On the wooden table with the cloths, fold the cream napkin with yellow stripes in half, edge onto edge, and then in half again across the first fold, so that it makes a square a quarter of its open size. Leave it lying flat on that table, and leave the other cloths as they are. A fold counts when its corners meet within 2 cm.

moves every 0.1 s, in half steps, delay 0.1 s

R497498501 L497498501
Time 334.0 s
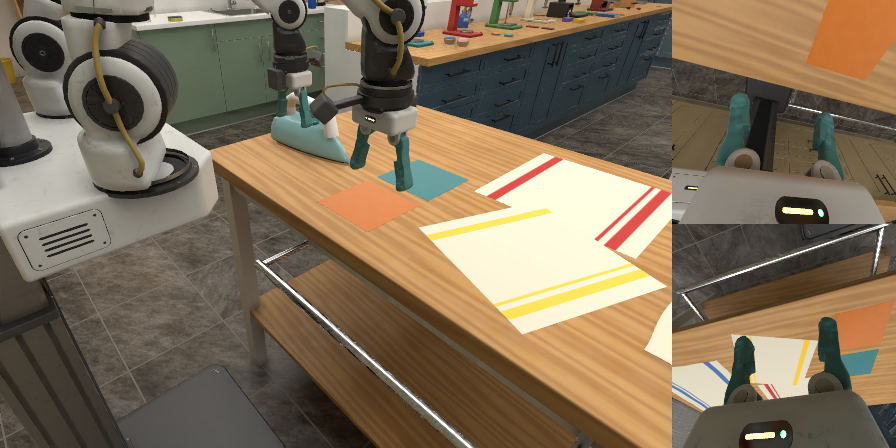C533 R516563380500600500434500575072e452466375 L478571457500600500566500425072e414474447

R508504511500504500500
R523512525500510500500
R543522544500512500500
R558532558500514500500
R565544566501514498500
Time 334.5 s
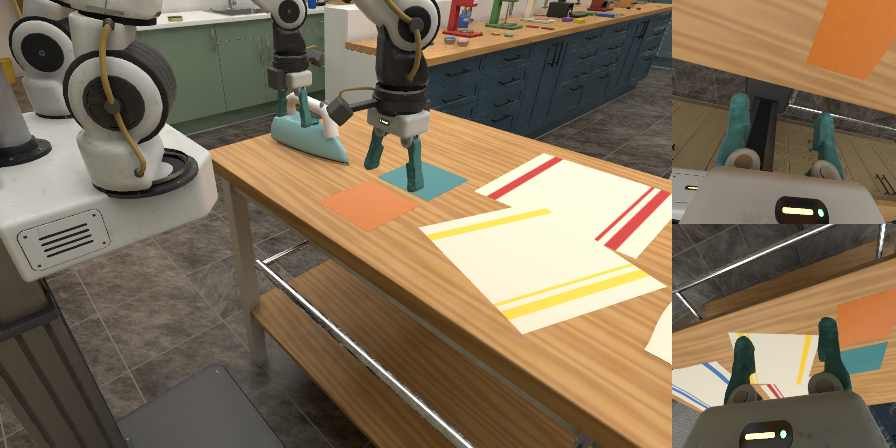C533 R522567386499600500439500579072e458467377 L478571457500600500566500425072e414474447

R568552570501516498500
R566558569501514498500
R565564566499514497500
R561572562499514497500
R557580557501516498500
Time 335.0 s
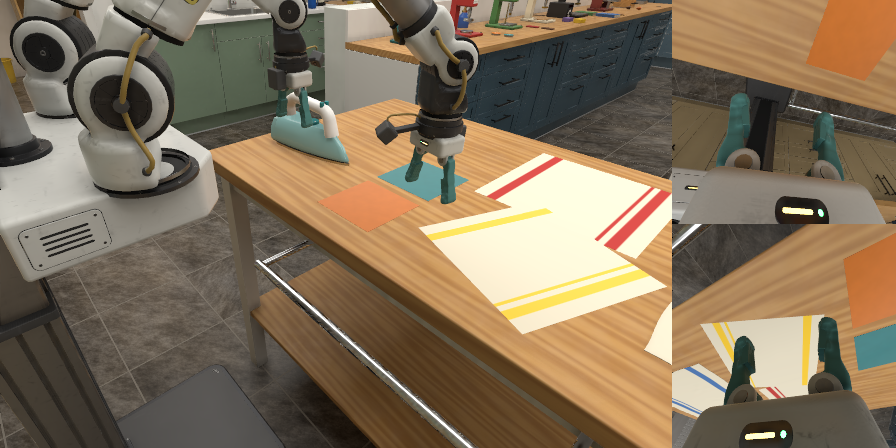C533 R540582403499600499449500586072e479479387 L478571457500600500566500425072e414474447

R549584549502516496500
R542582541502514496500
R531570533501514498500
R522556524501514498500
R512536512501512498500
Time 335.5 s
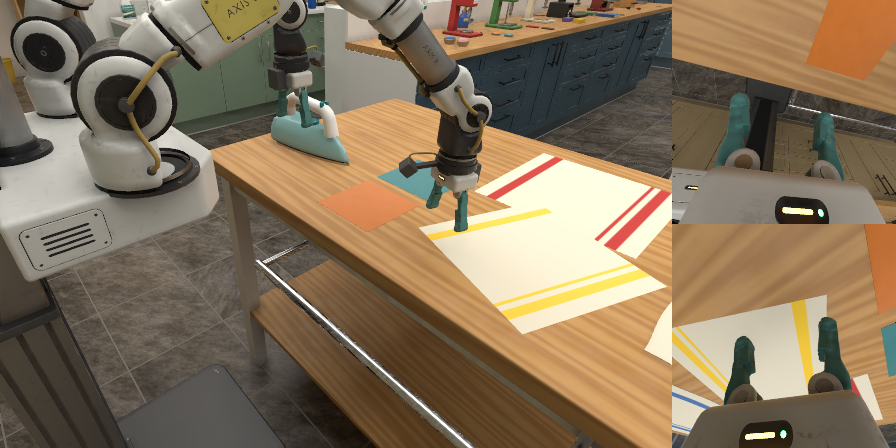C533 R552604415499600500462500593072e494501397 L478571457500600500566500425072e414474447

hold
hold
hold
hold
hold
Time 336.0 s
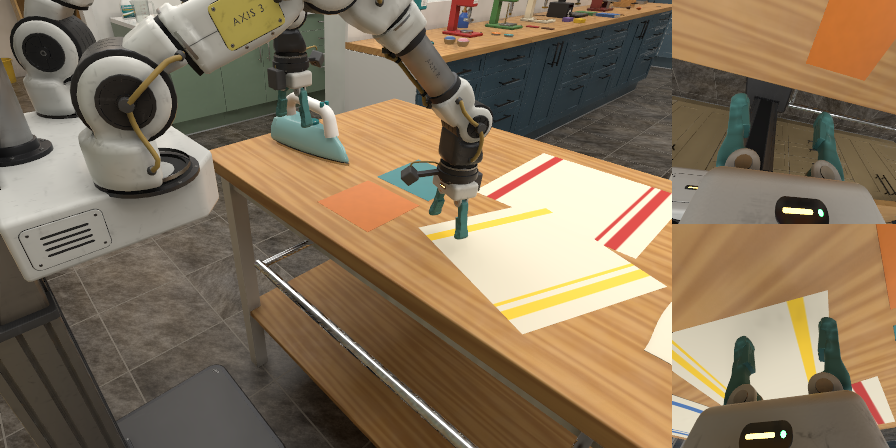C533 R553606415499600500465500594072e495503397 L478571457500600500566500425072e414474447

hold
R496496500
hold
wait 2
R497502501
R498518499
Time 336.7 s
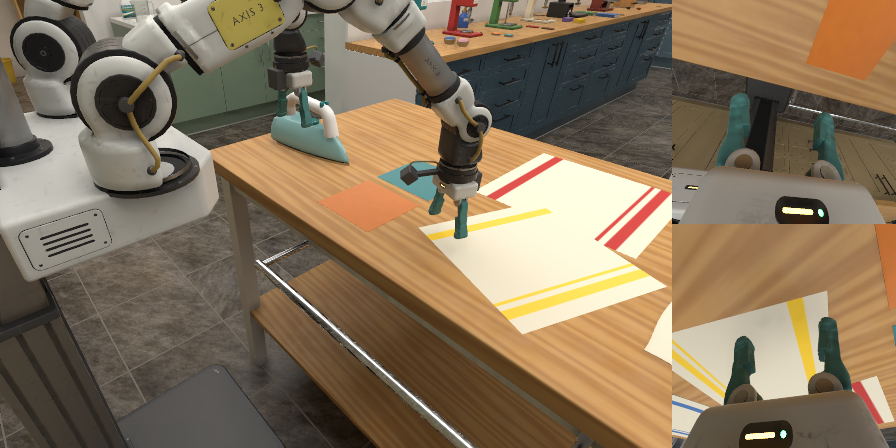C533 R552606415499600500465500594072e495503397 L478571457500600500566500425072e414474447

R500532500499500497500
R501534498
R498528499
R496522498
R497516501
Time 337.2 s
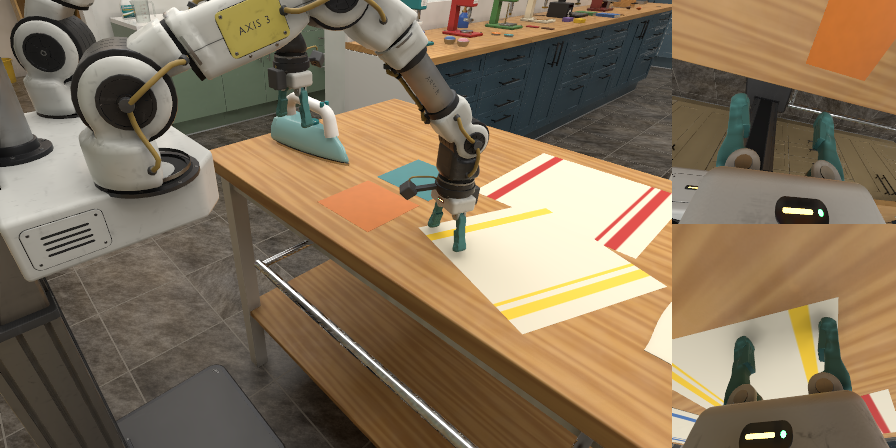C533 R553613415500600500465501594072e497507398 L478571457500600500566500425072e414474447

R497510501
hold
hold
hold
R496504500
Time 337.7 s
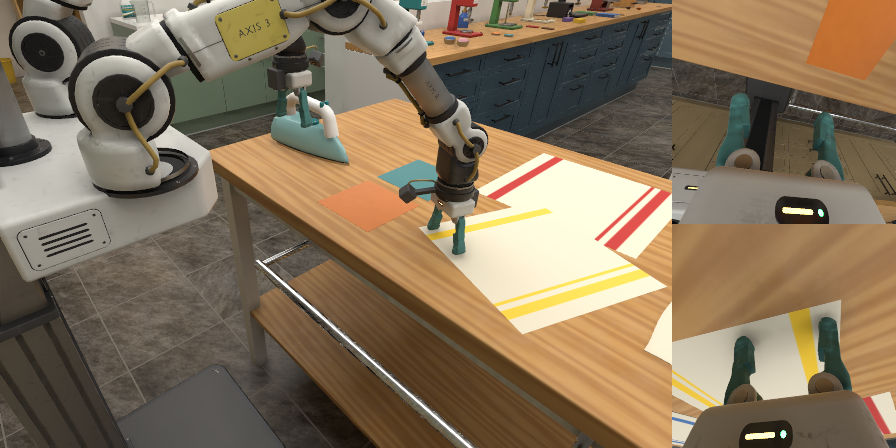C533 R553614415501600500465500593072e498509398 L478571457500600500566500425072e414474447

hold
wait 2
R492504498500498500500
R482504496500496500500
R469502491500494500500
R456502489499492502500
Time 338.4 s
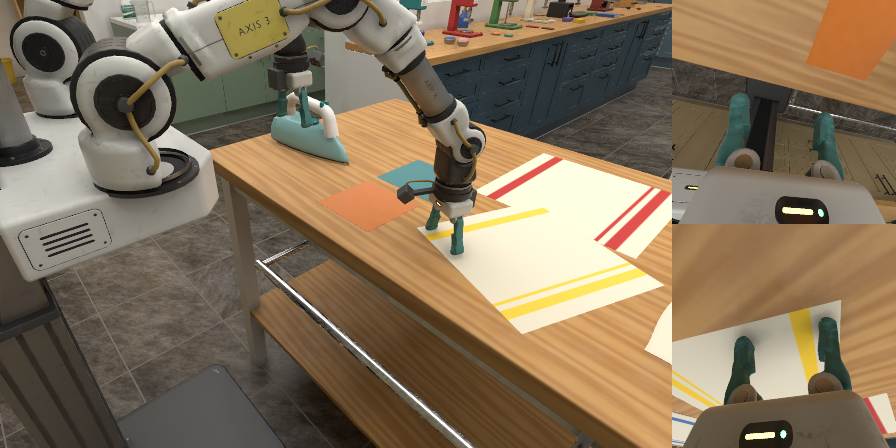C533 R551614415501600500463500593072e497508398 L478571457500600500566500425072e414474447

R451502487499490502500
R446502487500488500500
R449502486500488500500
R453502488499488502500
R467504490
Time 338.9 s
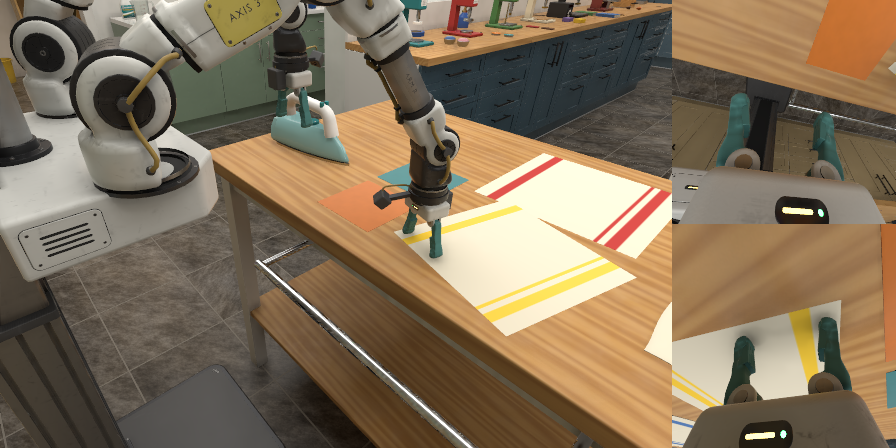C533 R540614412501600501454500589072e494500396 L478571457500600500566500425072e414474447

R480502495
hold
hold
hold
R491502496500496500500
R482502491500494500500
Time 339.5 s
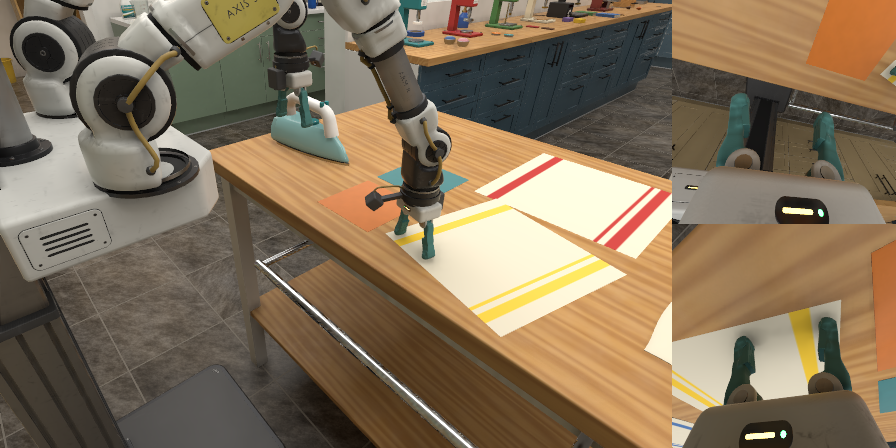C533 R537614411501600500452500588072e493498396 L478571457500600500566500425072e414474447

R470502485500490500500
R461502483500486500500
R460502482499484502500
R461502483499486502500
R473502487500490500500
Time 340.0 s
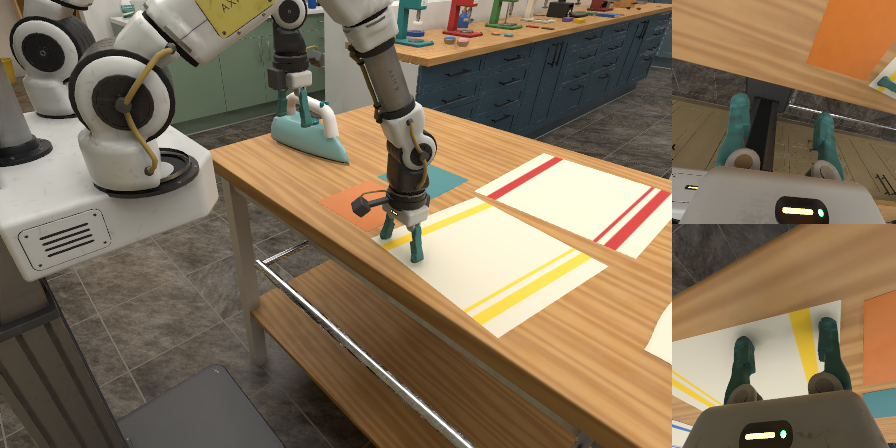C533 R530614407500600500443500582072e492495394 L478571457500600500566500425072e414474447

R484502492
hold
hold
R498494499
R500468496
R504444491
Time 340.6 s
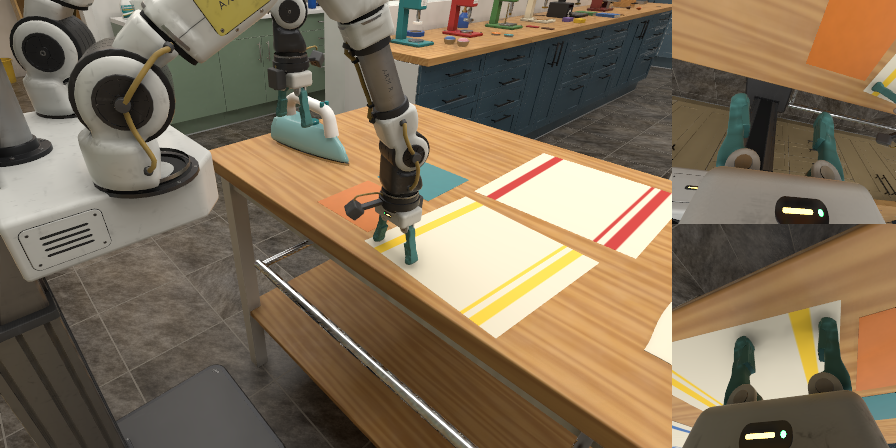C533 R527614406500600501441500580072e491494393 L478571457500600500566500425072e414474447

R502452492
hold
R498496499
hold
hold
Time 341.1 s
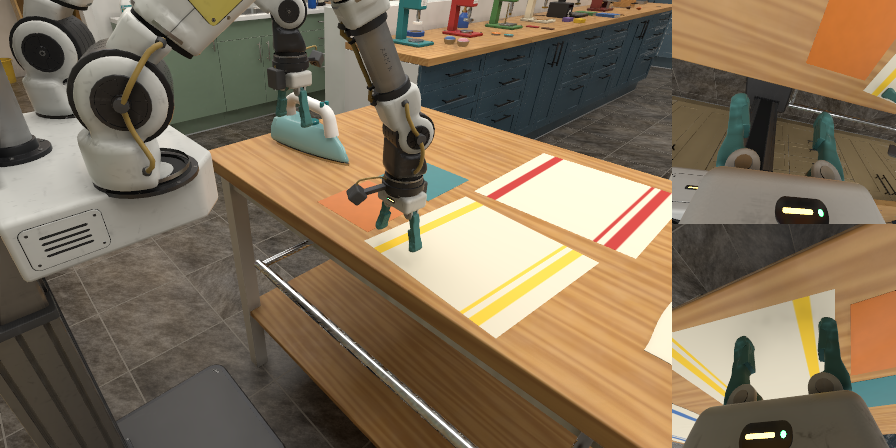C533 R528607405500600501441500580072e488489391 L478571457500600500566500425072e414474447

hold
R507496486498478499460 L511504483500522496460
R520496468498456499460 L529510468499546493460
R535498448500446500460 L546518452500558491460
R544500439500446500500 L558522442500558491500
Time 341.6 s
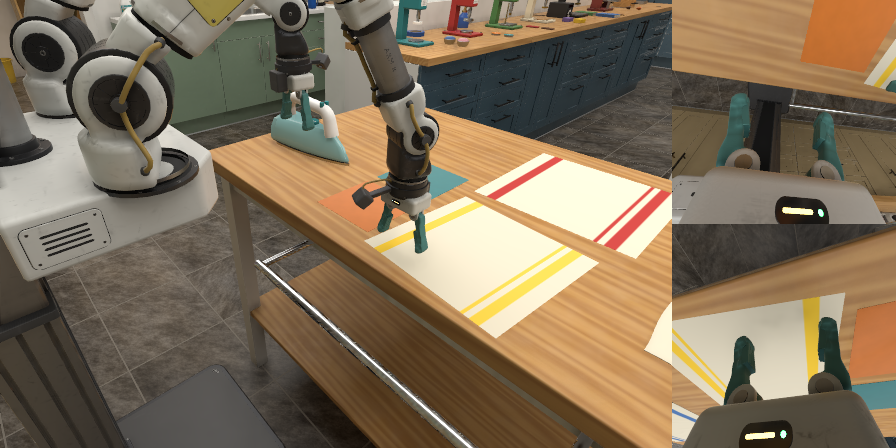C533 R530606402501600500429501571072e489489388 L481572454502600500554499416072e416475447

R549498433500446500500 L564528434500558491500
R548496430500446500475 L568532431498558490469
R548496430500446500500 L565536432498558490500
R547496432498444499500 L564540434498558490500
R546496434498444499500 L563544435498558490500
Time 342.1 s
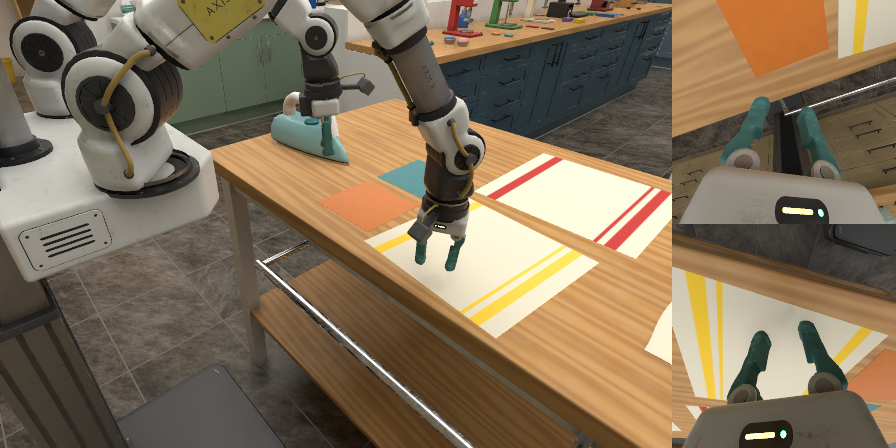C533 R544606383500600500403500525032e495495371 L499581437508600496500496400032e430488445

R545496435500446500500 L561548436498558490500
R542496438500446500500 L557556439498558490500
R540496442500446500500 L553560442499558488500
R534496450500446500500 L547562450499558488500
R528496456499444497500 L542560456498558490500
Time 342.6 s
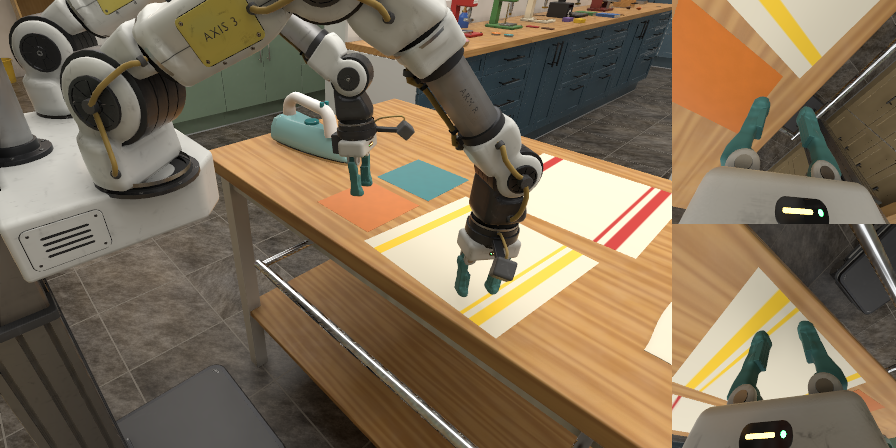C533 R555606369499600500402499481030e497500362 L514593422511599490455496411031e440503443

R520496468499444497500 L529554468498558490500
R515496478500448500500 L520542478498554490500
R505496489500468500500 L507522490499534493500
hold
L498498499499502497500
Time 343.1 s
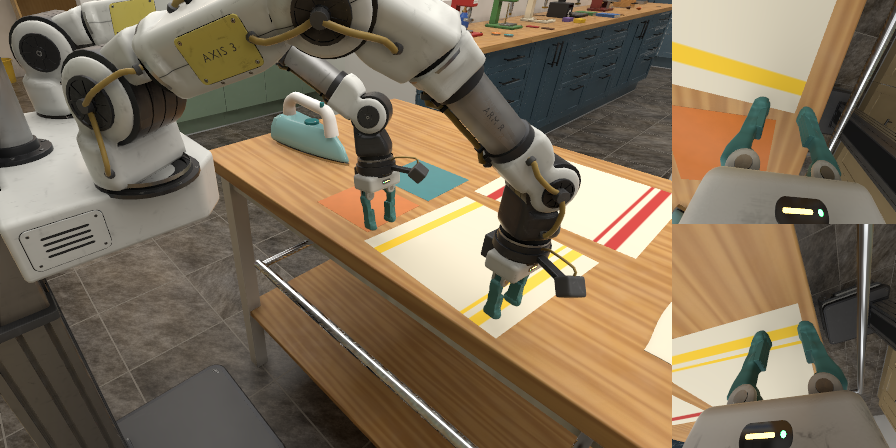C533 R561606361500600500419499441030e498505355 L521605415512598484420500440031e446520442

hold
hold
hold
hold
L494496499
hold
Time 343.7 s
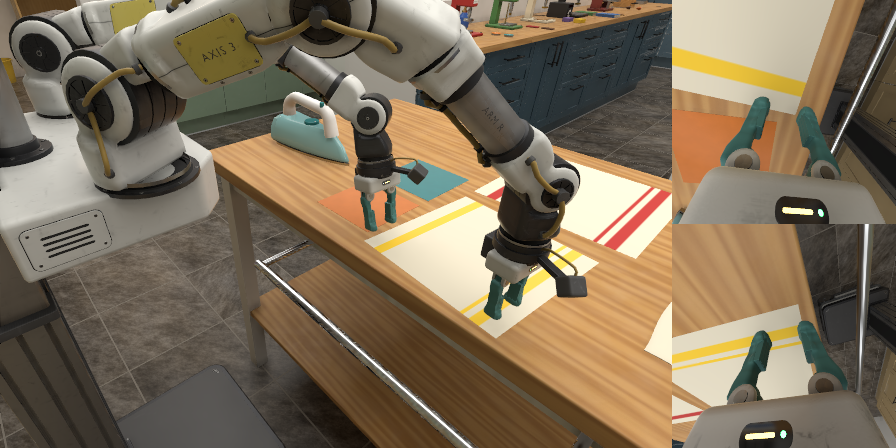C533 R561606361500600499419500441030e498505355 L521606415513598483420500440031e446520442

hold
L496496500
hold
hold
R496508503 L497508501
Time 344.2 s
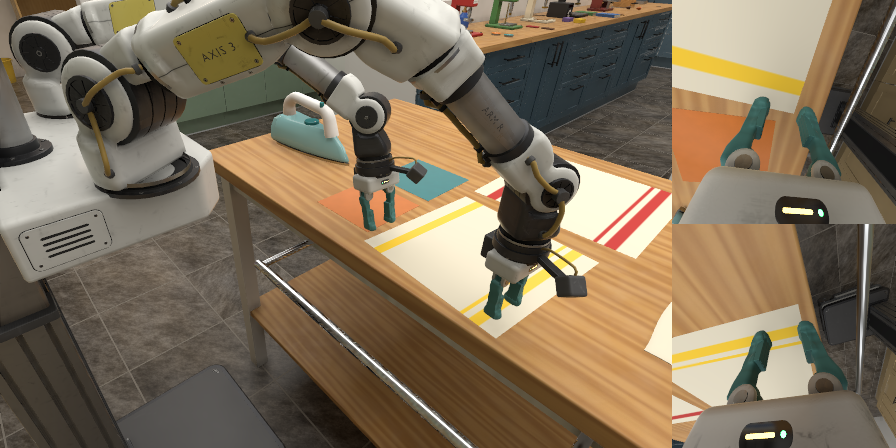C533 R561605361500600499419500441030e498505355 L521605414513598483420500440031e446519442

R494526504 L498526499
R491536504500498500500 L499538497500502500500
R495536502 L499538497
R496528500 L498530499
R496522498 L496524500500500500500
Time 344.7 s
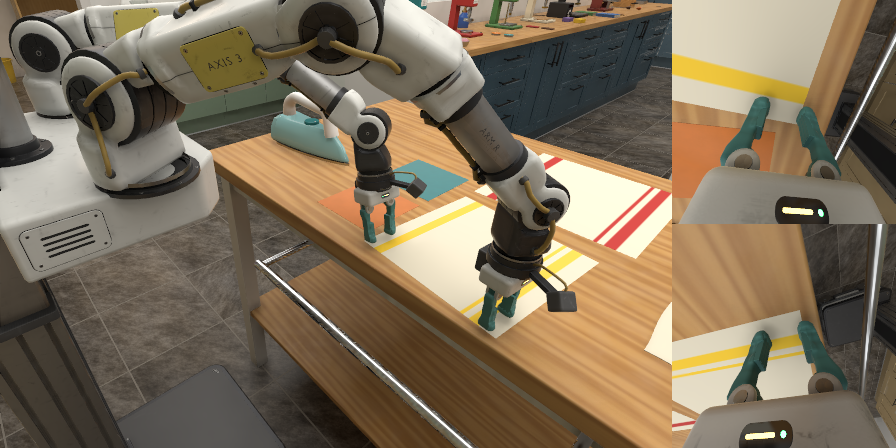C533 R560613362500600500420499440030e500509356 L521613414512598483419500441031e447525441

R496514500 L497516501
R496514500 L496516500
R497510501 L495514502
L495510502
R496508500
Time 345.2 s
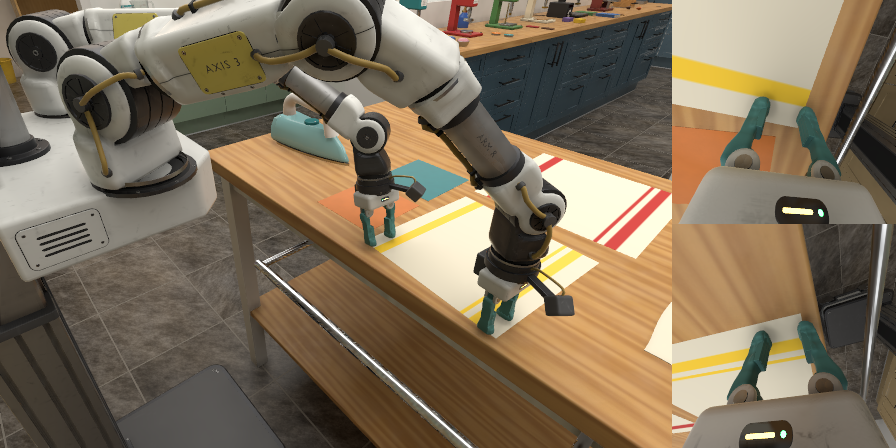C533 R560614362500600499420500440030e501511356 L522614414513598483419500441031e447528440

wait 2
R496508500500500500490 L495510502502500501490
R496508500500500500490 L495508502501500503490
R496506500502500501490 L495508502501500503490
hold
R497504501500500500490 L496506500500500500490
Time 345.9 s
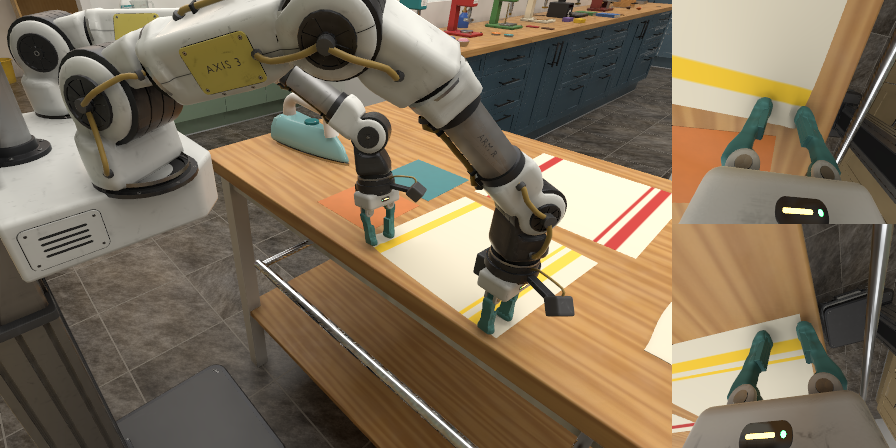C533 R560614362500600500420500440021e500511355 L522614414512598483419500441022e447527440

R497504501500500500490 L496506500500500500490
R497504501500500500491 L496504500500500500492
R496504498500500500495 L496504500500500500494
L496504500
L496504500
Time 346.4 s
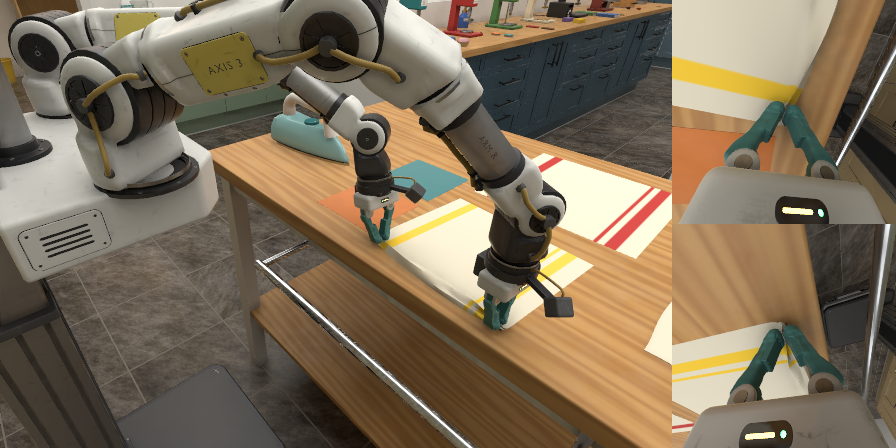C533 R560614362501600500420501440001e500511356 L521614414513598483419500441001e447527440

R496504498
L496506500
hold
hold
R496506498499500502500
hold
hold
hold
L496508500
R496504498
L496506500
R496506498
hold
hold
hold
R496504498
hold
R496506498
hold
hold
hold
R496504498
hold
R496506498
hold
hold
hold
R496504498 L496508500
hold
R496506498 L496506500
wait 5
R496504498
hold
R496506498
hold
hold
hold
R496504498
hold
R496506498 L496508500
hold
hold
R495486497499498502500 L496486500504498502500
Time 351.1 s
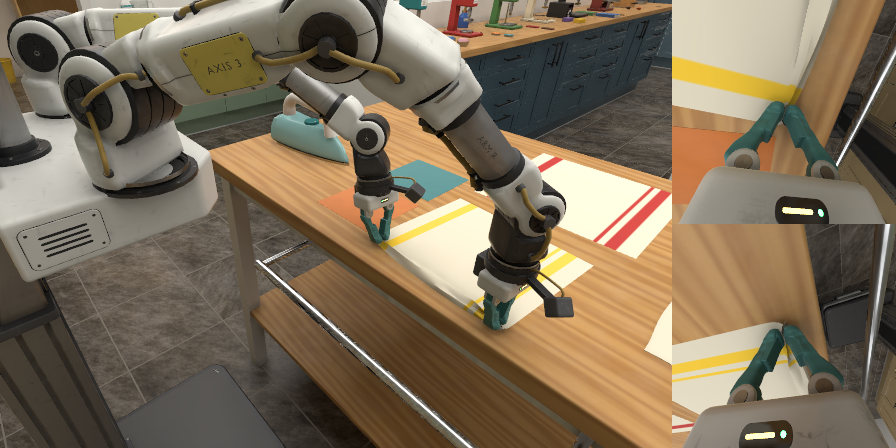C533 R560614362501600500420500440001e501511356 L522614414513598483419501441001e447527440

R495462497 L493464496505496503500
R494434495500496500500 L490436493504496500500
R486418493500496500500 L481418488505494498500
R478408489500494500500 L473408482507494499500
R477408484500494500500 L466406474507494499500
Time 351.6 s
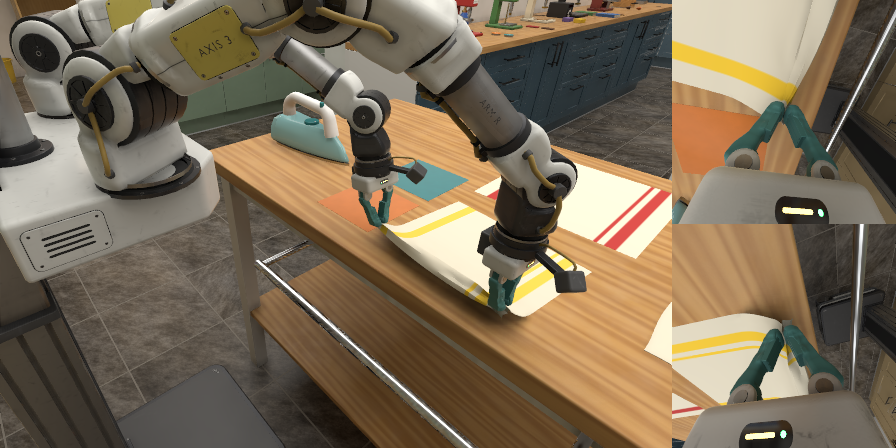C533 R559601360500600500422500438001e497503355 L520601412513598488422503438001e445517440

R474412480 L461410470506494501500
R472416480499496502500 L458416468506494501500
R471428481501496503500 L460428469506494501500
R476446486502496501500 L466446474504496500500
R487470491500496500500 L478470485504498500500
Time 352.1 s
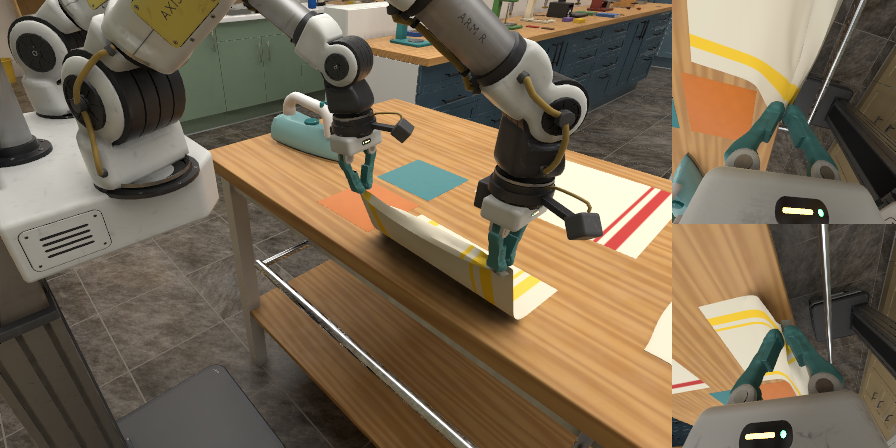C533 R552580355500600500424500434001e485487353 L510580404514599495425507434001e436495435

R495488497 L491488496502498501500
hold
hold
R513506513501502498500 L515506519498502495500
R529514528501502494500 L535516537498502490500
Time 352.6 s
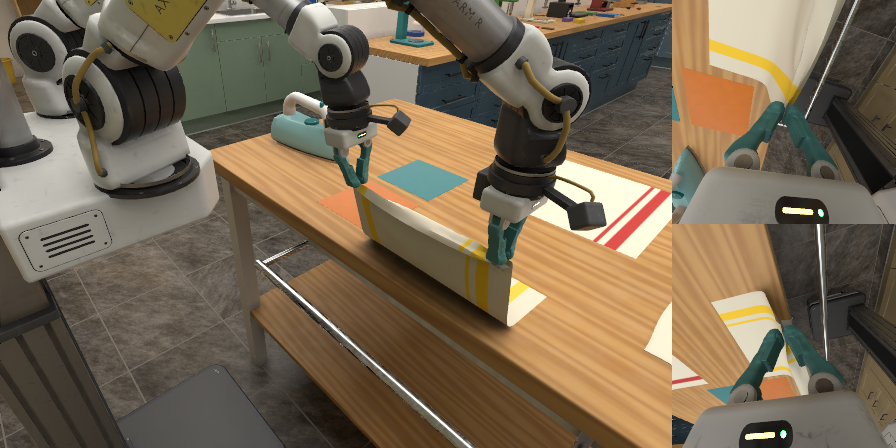C533 R552579355500600500425500434001e484486353 L509578404514599495426508434001e435494434

R548534544502502492500 L556536554496502489500
R557552551502504492500 L566552560495502487500
R561566553499504493500 L566566560495504487500
R560572550500502491500 L564572556495504487500
R558578549500502491500 L561576553495502487500
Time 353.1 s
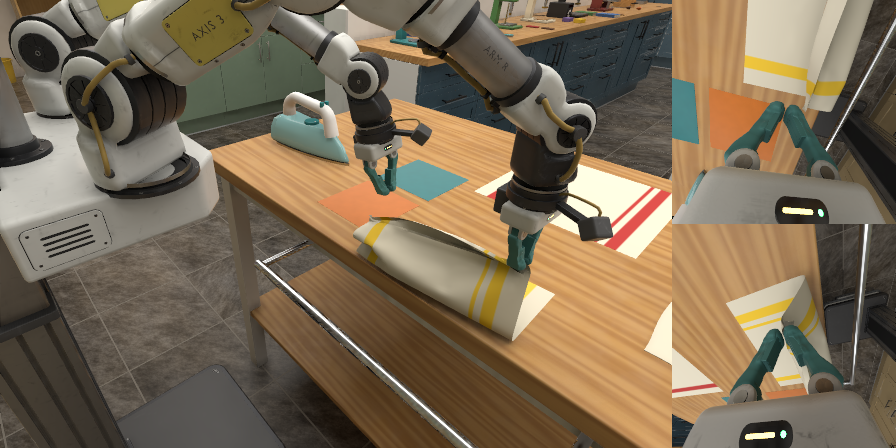C533 R566591367505600500424504436001e494497357 L525591418524597492425513435001e442506440

R554576545500504491500 L557576548496502485500
R546568538501504489500 L546568538496502485500
R535554529501502489500 L535556529498502486500
R522538518500502491500 L524538519498502486500
R515526514500502491500 L516526512497502487500
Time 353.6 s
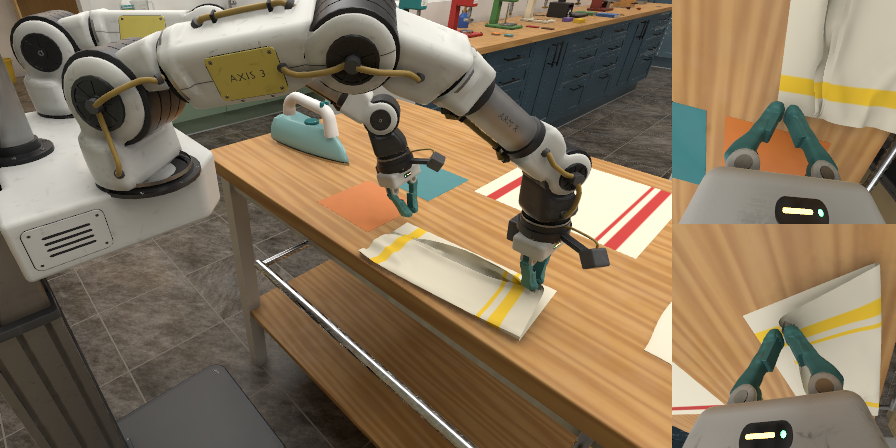C533 R579609377512599501422510438001e504518366 L538609428535593488425520436001e447531443

R507512508 L507512508498502490500
R501502503 L499502502498500495500
L496498500
hold
hold
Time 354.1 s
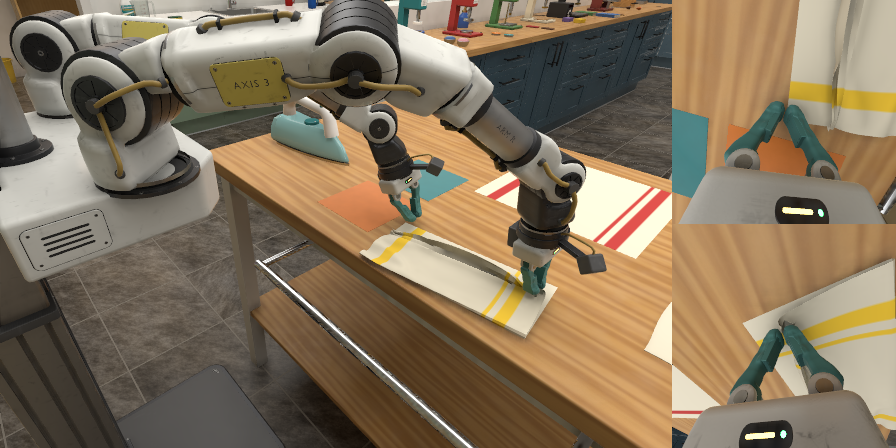C533 R580611378515599500422512438001e505520366 L540611429538591487426522436001e447533444

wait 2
L488484488495492506527
L482470473492484512500
L474470454490478515500
R496498500 L467482441490478515500
L467496446490478515500
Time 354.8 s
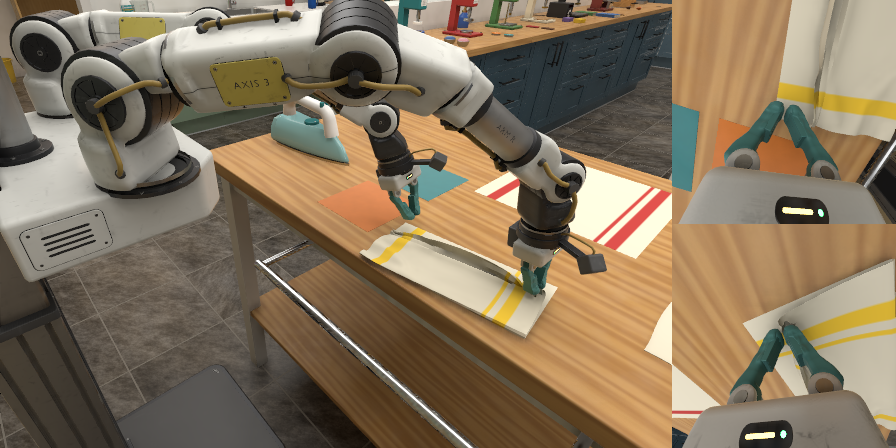C533 R580611378515599500422512438001e505520366 L537607424533593486431514429009e447529442

L475504461490480515500
L486504479493486510500
hold
L496498500
hold
